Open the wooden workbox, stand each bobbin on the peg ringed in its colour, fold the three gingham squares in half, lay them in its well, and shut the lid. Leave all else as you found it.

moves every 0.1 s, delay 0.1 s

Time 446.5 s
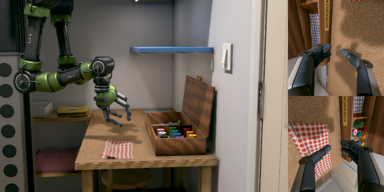C508 R476577611561579506578438507024t500479645i512520646m488520646e374538633 L472576658561579506421561494024t500521645i512480646m488480646e397538721

B500499500
B500492500
B500479500
B500464501
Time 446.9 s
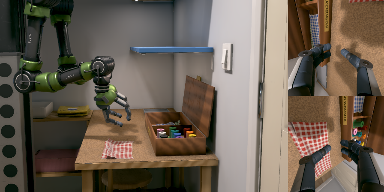C508 R476576609561579505578438507024t500479645i512520646m488520646e374538630 L472576656561579505421561493024t500521645i512480646m488480646e398538718

B501452501
B501446501
B501446501
B500451501
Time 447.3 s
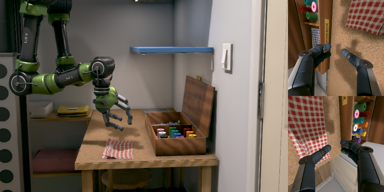C508 R479577587561579506578438507024t500479645i512520646m488520646e376538609 L474576633561579506421561494024t500521645i512480646m488480646e400538697

B500461501
B500475501
hold
hold
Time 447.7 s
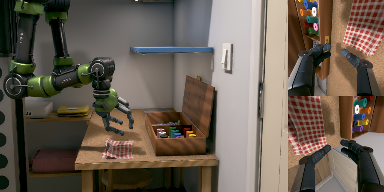C508 R480577575561579506578438507024t500479645i512520646m488520646e377538597 L475576622561579506421561493024t500521645i512480646m488480646e401538686

hold
hold
hold
hold
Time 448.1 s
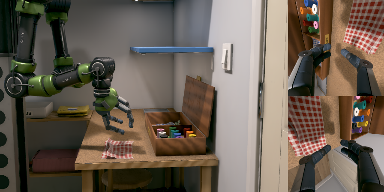C508 R480576577561579506578438507024t500479645i512520646m488520646e378538598 L475576624561579506421561493024t500521645i512480646m488480646e401538686

hold
hold
hold
hold
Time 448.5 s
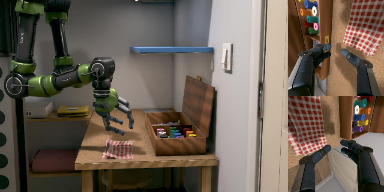C508 R480577576561579506578438507024t500479645i512520646m488520646e378538598 L475576623561579506421561493024t500521645i512480646m488480646e401538686

hold
R499500500e499497500 L499500500e500497500
Re499493500 Le499494501
Re498488501 Le499489501
